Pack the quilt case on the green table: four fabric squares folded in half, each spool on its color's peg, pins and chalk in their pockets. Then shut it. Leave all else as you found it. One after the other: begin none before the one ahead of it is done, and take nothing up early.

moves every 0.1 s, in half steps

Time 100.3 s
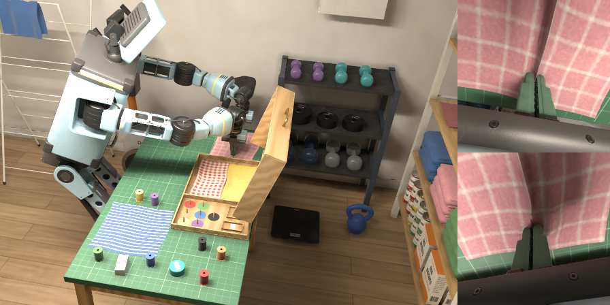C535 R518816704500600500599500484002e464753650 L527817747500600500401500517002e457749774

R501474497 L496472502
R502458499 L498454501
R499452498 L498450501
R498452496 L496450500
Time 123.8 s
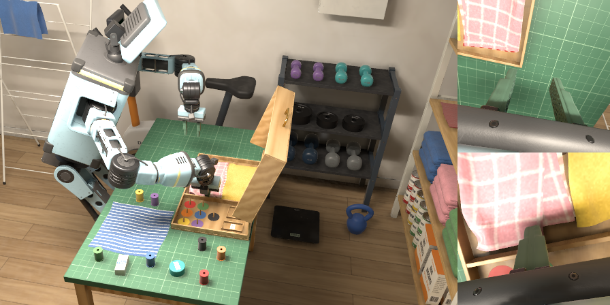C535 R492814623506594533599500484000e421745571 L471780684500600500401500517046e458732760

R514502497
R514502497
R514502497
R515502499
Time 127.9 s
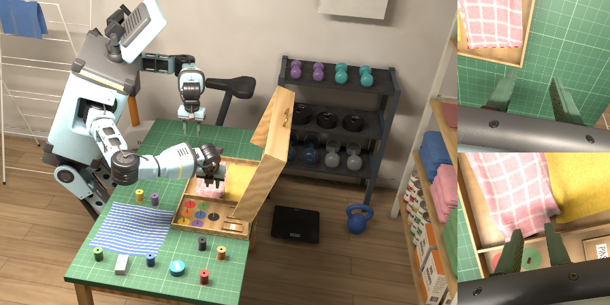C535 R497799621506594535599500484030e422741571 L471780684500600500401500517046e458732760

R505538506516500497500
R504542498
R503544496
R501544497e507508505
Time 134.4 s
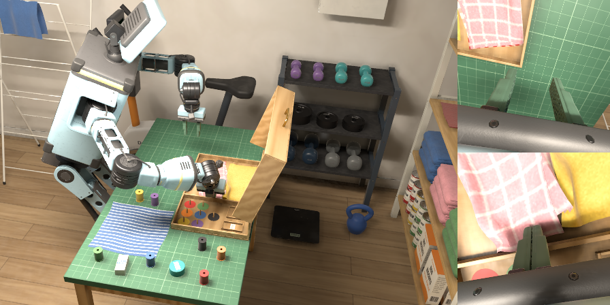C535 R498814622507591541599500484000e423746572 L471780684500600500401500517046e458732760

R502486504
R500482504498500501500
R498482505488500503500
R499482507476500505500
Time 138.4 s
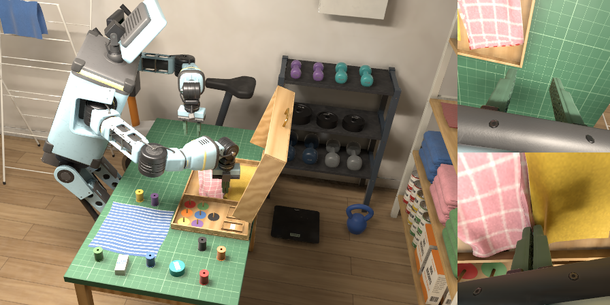C535 R510809626500600499600500504002e443744588 L471780684500600500401500517046e458732760

R498484501
R498480501
R496480502
R496480502
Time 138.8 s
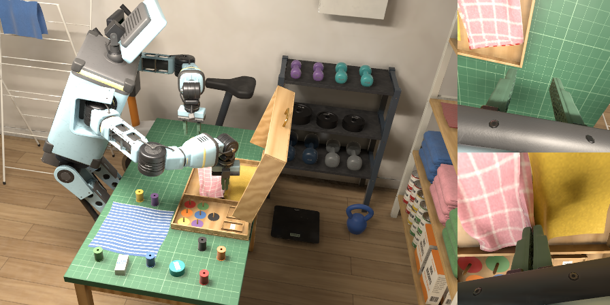C535 R509805627500600500600500504002e443743587 L471780684500600500401500517046e458732760

R498480501
R499480503
R499482503
R498490501
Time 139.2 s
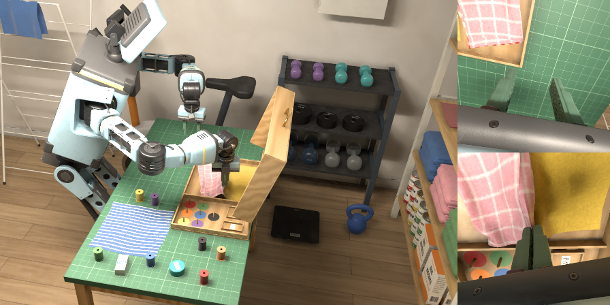C535 R509801627500600499600500504002e443742587 L471780684500600500401500517046e458732760

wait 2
R500500500
hold
R497500495500502500500
R496500491500506500500
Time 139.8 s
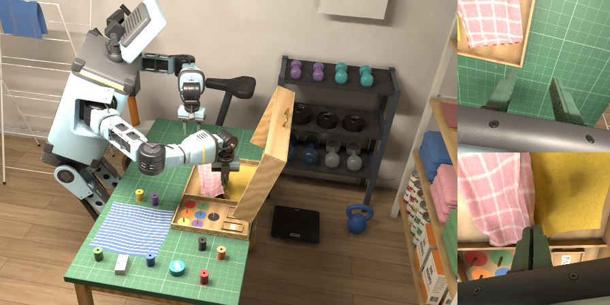C535 R509801627500600499600500504002e442741586 L471780684500600500401500517046e458732760

R495500489500508500500e494492492
R495498489500508500500
R495498489500508500500
R495498489500508500500
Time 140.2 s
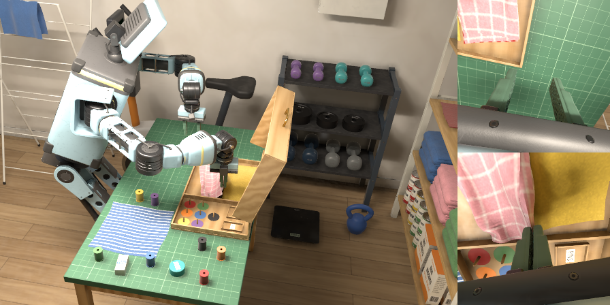C535 R507801624500600499600500498002e441740585 L471780684500600500401500517046e458733760

R495500489500506500500
R495500489500508500500
R495500489500508500500
R495500489500508500500
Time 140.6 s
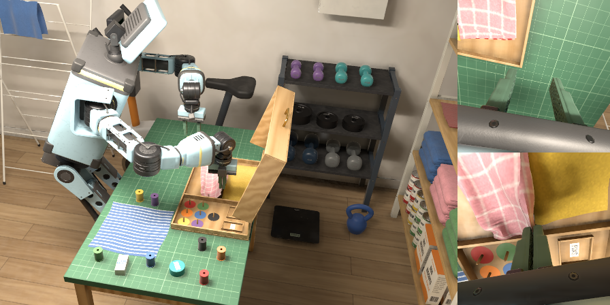C535 R506801622500600499600500492002e439740583 L471780684500600500401500517046e458733760

R495500489500508500500
R495500489500506500500
R497500495500504500500
R499500498
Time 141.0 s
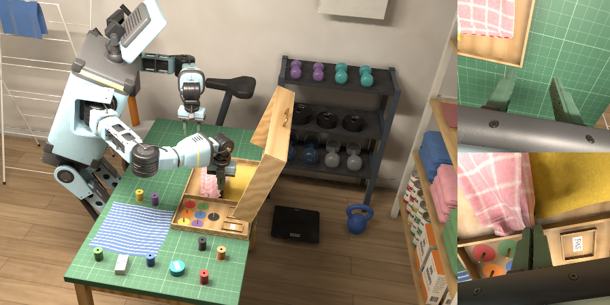C535 R505801620500600500599499487002e438740582 L471780684500600500401500517046e458733760

hold
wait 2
R504506503
R505514506
R508516507500498500500
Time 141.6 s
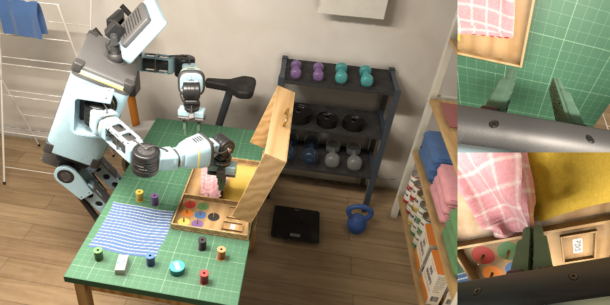C535 R506802620500600500599500487002e438741582 L471780684500600500401500517046e458733760

R508516507
R507516505500498500500
R507516505
R507514505
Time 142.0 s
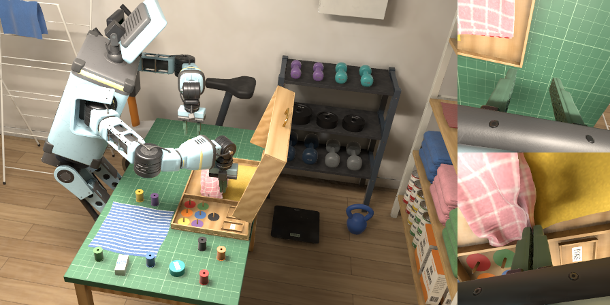C535 R507806622500600500599500489002e440742584 L471780684500600500401500517046e458733760

R504512505
R504512503
R504512503
R504512503
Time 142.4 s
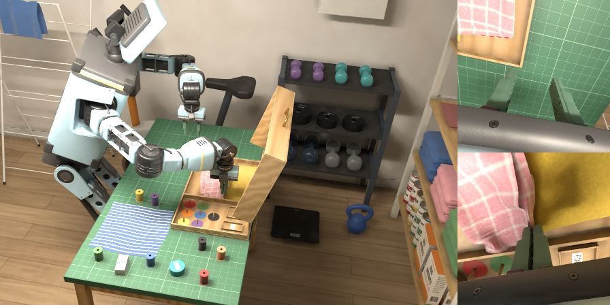C535 R508808623500600499599500489002e441744585 L471780684500600500401500517046e458733760

R504512505
hold
R502502499
hold
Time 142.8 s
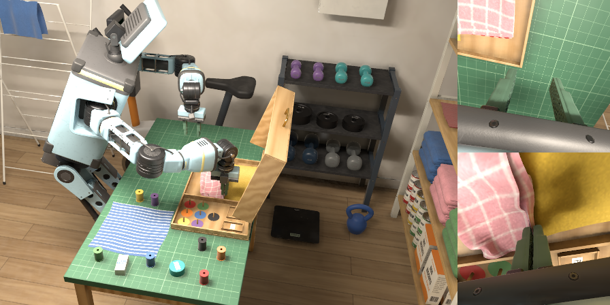C535 R509810623500600499599500489002e442744586 L471780684500600500401500517046e458733760

hold
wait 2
R500500500500500500510
R500500500500500500506
hold
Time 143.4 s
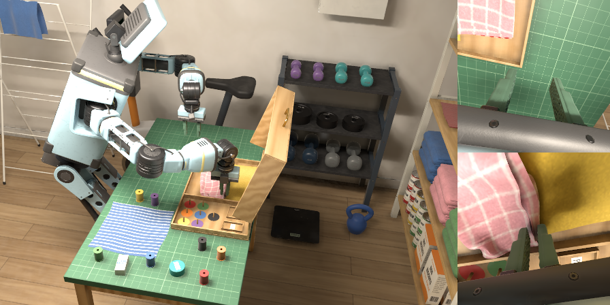C535 R509810623500600499599500489010e442744586 L471780684500600500401500517046e458733760

hold
R500500500500500500506
hold
hold
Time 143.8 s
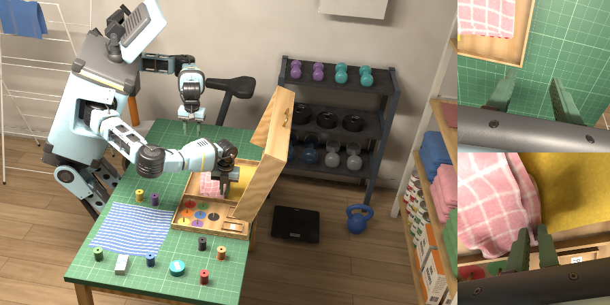C535 R509810623500600499599500489013e442744586 L471780684500600500401500517046e458733760

hold
hold
hold
R500488500
R500474500
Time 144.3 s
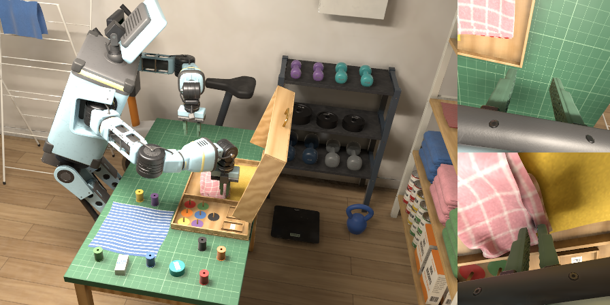C535 R509809623500600499599500489013e441744586 L471780684500600500401500517046e458733760

R500468500
R497470499500500500533
R491466495500502500500
R482462491500504500540e489478486
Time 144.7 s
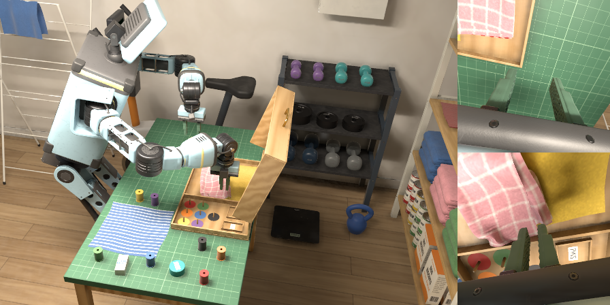C535 R508802623501600500599499488013e441742585 L471780684500600500401500517046e458733760

R479458488500504500540
R477460489501504502540
R477460489501504502540
R480462487500504500540
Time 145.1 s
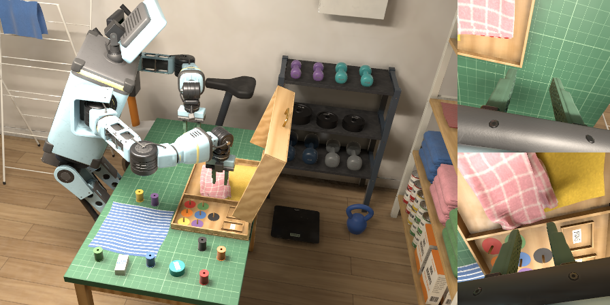C535 R503793620500600500599500485043e436737581 L471780684500600500401500517046e458732760

R488476493500502500540
R496492500500500500540
R500500500500500500538
hold
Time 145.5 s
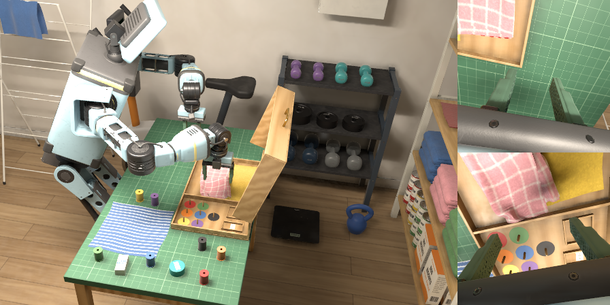C535 R502789619501600500599499484100e435736579 L471780684500600500401500517046e458732760

hold
hold
R500508500486500503500
R498514501473500504500
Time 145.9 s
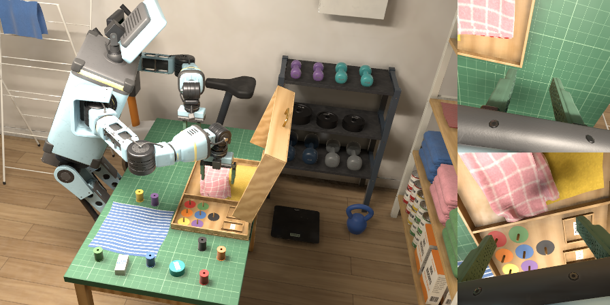C535 R502790619500600496599500484110e436736580 L471780684500600500401500517046e458732760

R499514503470500506500
R498512501470500506500
R496512502467500505500
R496512500467500505500
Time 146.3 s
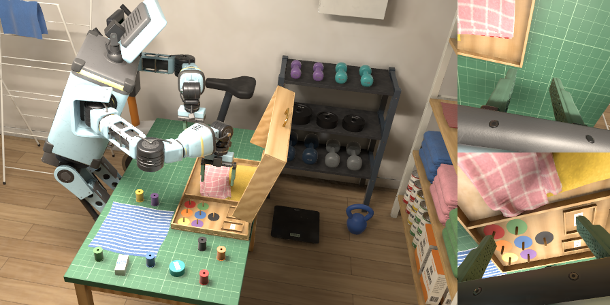C535 R501793619496596472599500484110e443737586 L471780684500600500401500517046e458732760

R498512501470500506500e529496533
R498510501471500505500
R498506501481500502500
hold
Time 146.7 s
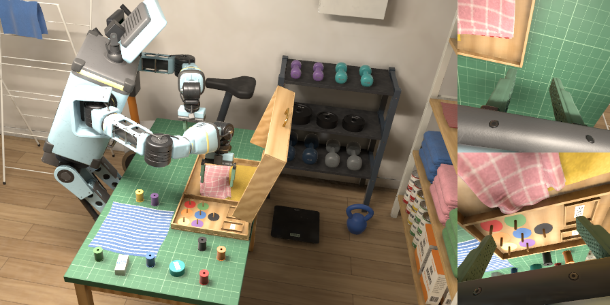C535 R501795620493588453599500484110e448737593 L471780684500600500401500517046e458732760

hold
hold
R500498500507512496490
R502496499514522491480
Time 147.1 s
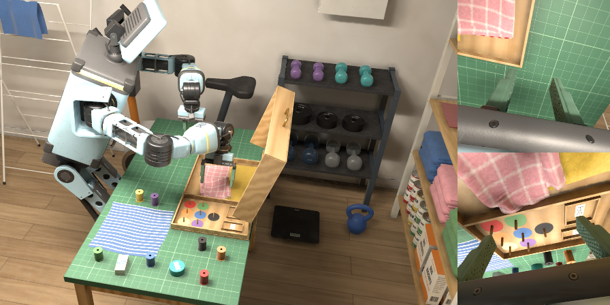C535 R501795620492589455598499480107e448737592 L471780684500600500401500517046e458732760

R502494495514526489500
R500494496514526489488
R501496497514526489500
R501494497514526489490
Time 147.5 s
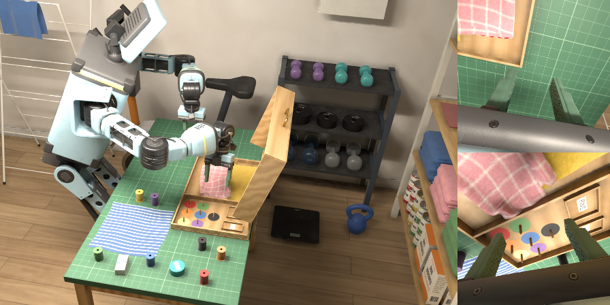C535 R501794619493594467592494461080e445737588 L471780684500600500401500517046e458732760

R503494496514526489500
R503494496514526489490
R502494499514526489500
R503494496513526489492
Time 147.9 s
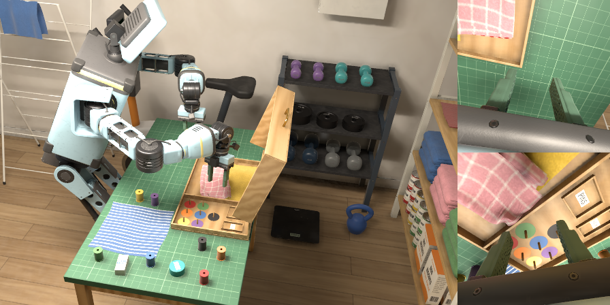C535 R501792618496598479582491443060e441738584 L471780684500600500401500517046e458732760

R503500496512530492500
R502506495509536496493
R504508494507538496500e496498495
R504508494506538495492
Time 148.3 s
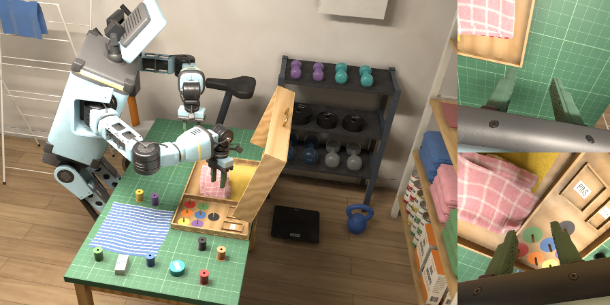C535 R502793617496599487564492423045e439738583 L471780684500600500401500517046e458732760

R505506496506538495500
R502506495507536496493
R503508496507536496500
R505508496507538496492
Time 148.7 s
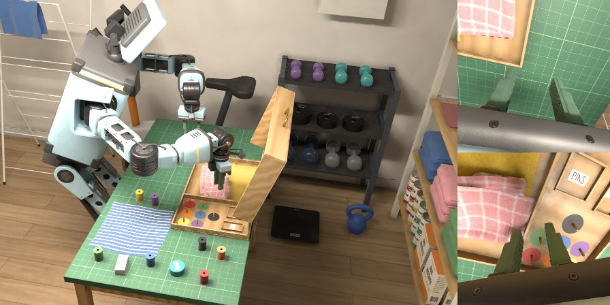C535 R503794616497600492542494410031e437739581 L471780684500600500401500517046e458732760

R504508494507538496500
R504508494506538495493
R504508494505538496500
R505510496505536497500
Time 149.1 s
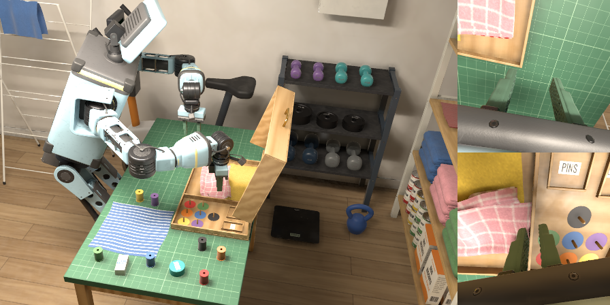C535 R503797615499600498510498401016e435740580 L471780684500600500401500517046e458732760

R503522496505530497500
R501536497502526499500
R501542497500522500500
R500540500500520500500e501508502
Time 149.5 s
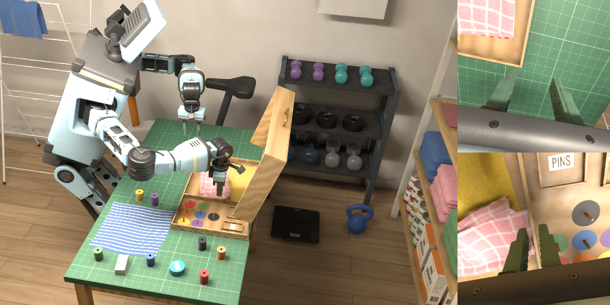C535 R504803614499600500490500401016e435743580 L471780684500600500401500517046e458732760

R500524500500514500500
hold
hold
R500500500
R500502500
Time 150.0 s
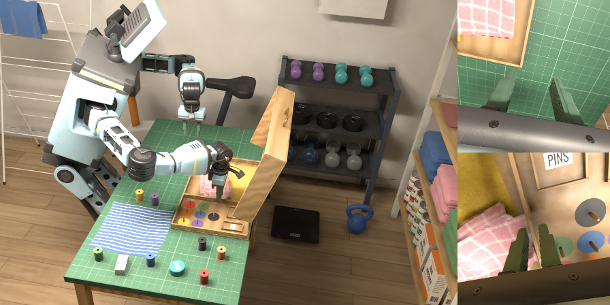C535 R504807614499600500483500401016e435743580 L471780684500600500401500517046e458732760

R503512501497500499500
R505522502
R504522500498498501500
R502518499
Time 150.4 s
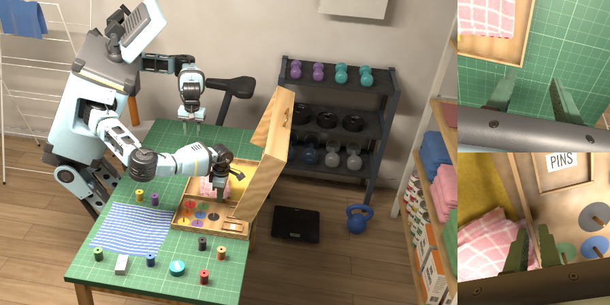C535 R505810614499600498484498401016e436745581 L471780684500600500401500517046e458732760

R500518500
R500518500
R500516500
R500514500
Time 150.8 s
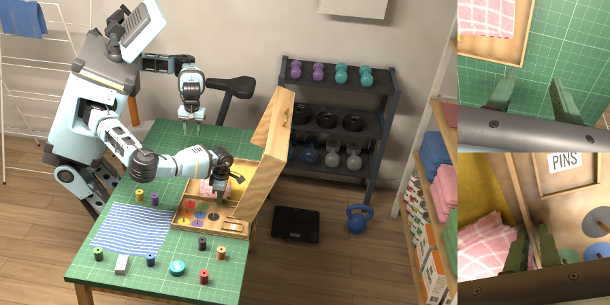C535 R505814614499600498484498401016e436746582 L471780684500600500401500517046e458732760

R500510500
hold
hold
hold
R504506500
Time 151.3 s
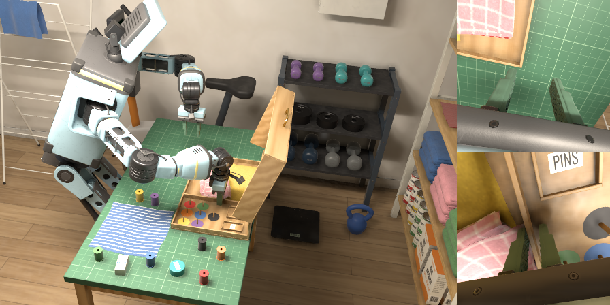C535 R505814614500600499484499401015e436747582 L471780684500600500401500517046e458732760

R508506498
R510506497
R510506497
R510506497
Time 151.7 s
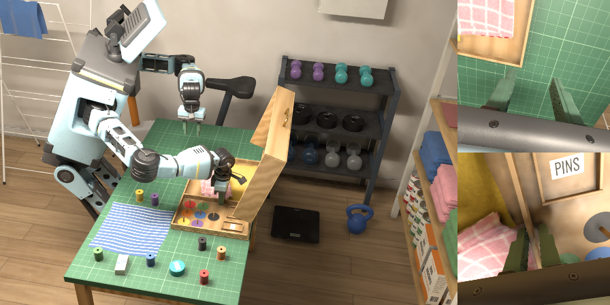C535 R507814614499600499484499401015e437747583 L471780684500600500401500517046e458732760

R510506497
R512506497
R512506497
R510506497
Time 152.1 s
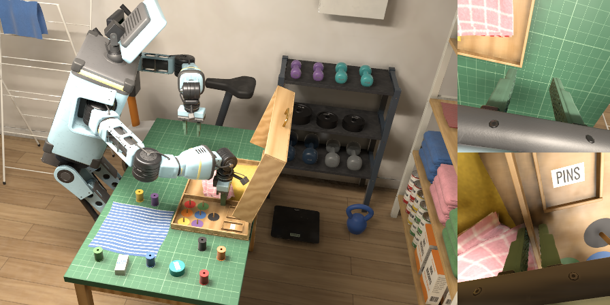C535 R509814614499600499484499401016e439747584 L471780684500600500401500517046e458732760

R510506497
R512508497
R512508497
hold
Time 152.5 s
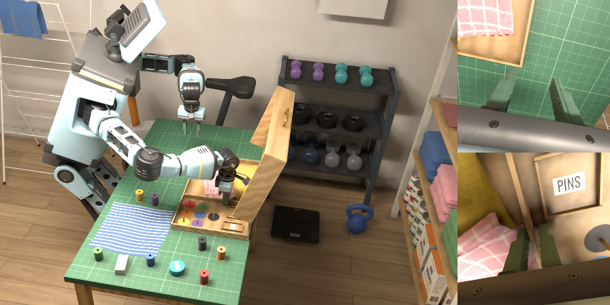C535 R511814613499600499484499401016e440747585 L471779684500600500401500517046e458732760

hold
hold
R502504499500502500500
R502500499502502499500
hold
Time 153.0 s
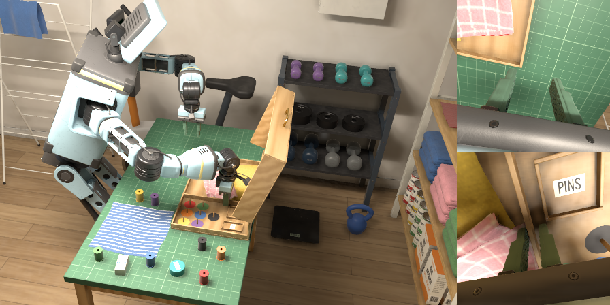C535 R511814613499600500484500401016e440747585 L471780684500600500401500517046e458733760

R500500500
hold
hold
hold
R500500500500500500497
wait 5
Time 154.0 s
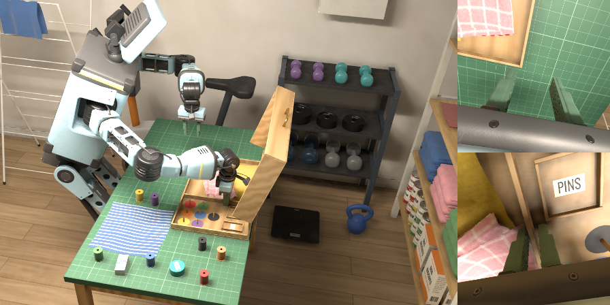C535 R511814614500600500483500401013e440747585 L471780684500600500401500517046e458732760

R500500500500500500497
hold
R500500500500500500497
hold
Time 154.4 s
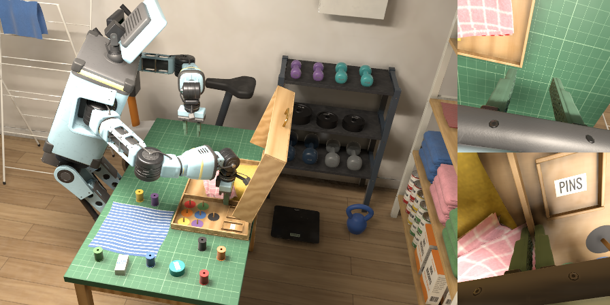C535 R511814614500600500484500401006e440747585 L471780684500600500401500517046e458732760

hold
hold
hold
R499500498500500500509
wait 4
R499498498
R499494498
R499492498
R499488498
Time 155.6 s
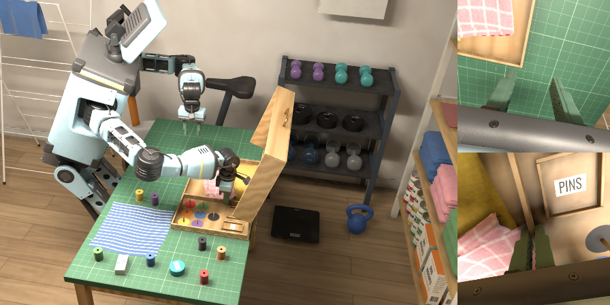C535 R511814614500600499484499401006e440747585 L471780684500600500401500517046e458732760

R499486498
R501484497
R501484497
R502486499
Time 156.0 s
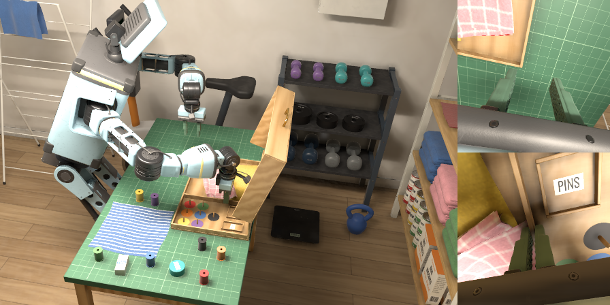C535 R511812614499600499484499401006e440747585 L471780684500600500401500517046e458732760

hold
hold
hold
R499494498502500499519
hold
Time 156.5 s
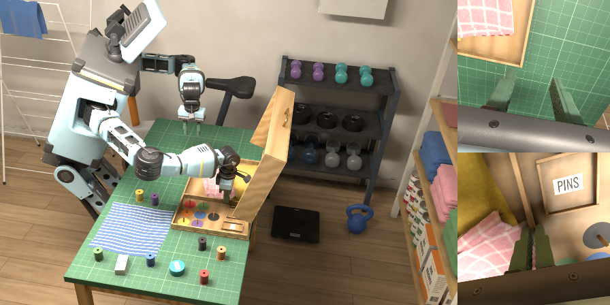C535 R511811614500600500484500401006e440746585 L471780684500600500401500517046e458732760

hold
hold
R498504501
R498510501
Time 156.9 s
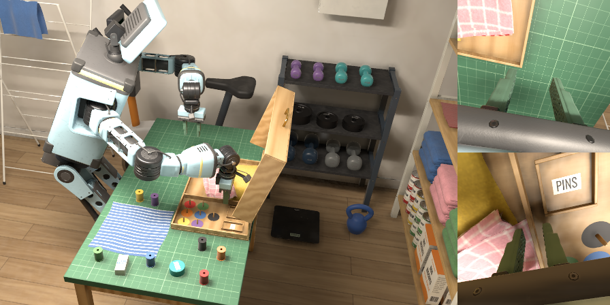C535 R511811614500600500484500401025e440746585 L471780684500600500401500517046e458732760

R498512501
R498512501
R498512501
R500514500
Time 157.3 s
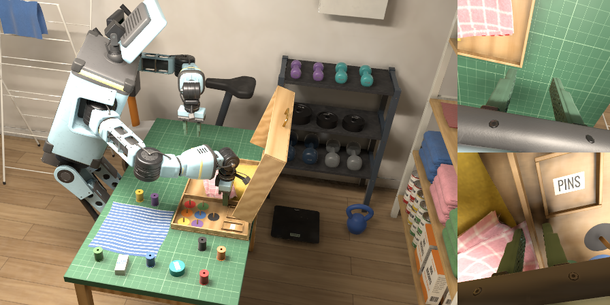C535 R511813614500600500484500401025e439747585 L471780684500600500401500517046e458732760

R500510500
hold
hold
R500506500498500501497
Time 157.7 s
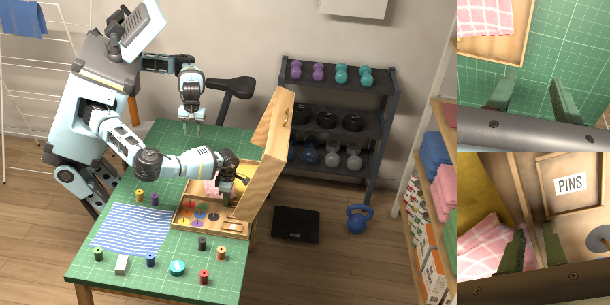C535 R511814614500600500484500401025e439748585 L471780684500600500401500517046e458732760

hold
R500504500500500500497
R499506498500500500497
hold
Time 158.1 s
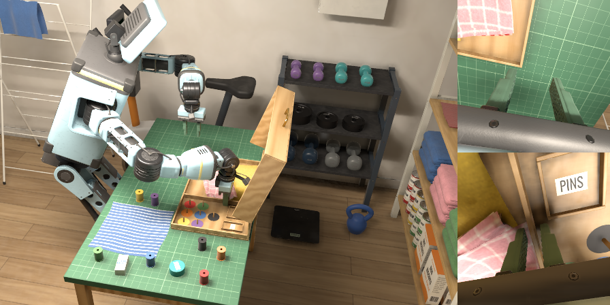C535 R511814614500600501484501401019e440748585 L471780684500600500401500517046e458733760

L500500500
R499504498498500501497
Re503494501
R499506498498500501497
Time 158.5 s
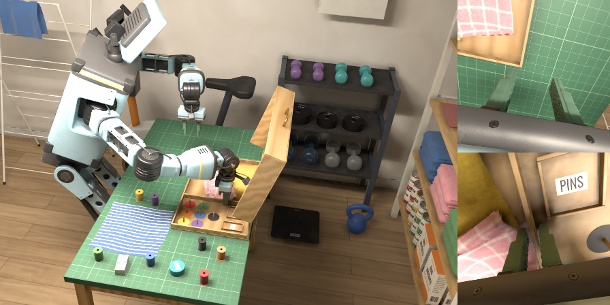C535 R511814614500600500484500401013e440747585 L471780684500600500401500517046e458732760

hold
hold
R498504496498500501497
hold
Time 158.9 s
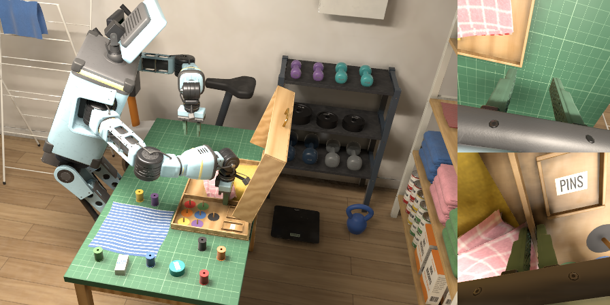C535 R511814614500600500484500401011e440747585 L471780684500600500401500517046e458732760

hold
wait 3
R499506498500500500503
R499504498
R499502498498500501497
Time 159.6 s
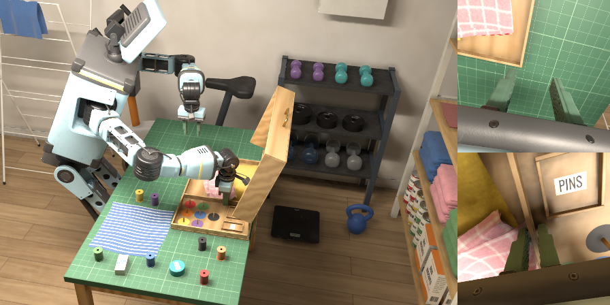C535 R511814614500600500484500401013e440747585 L471780684500600500401500517046e458732760

R500500500
hold
hold
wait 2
R500500500500500500497
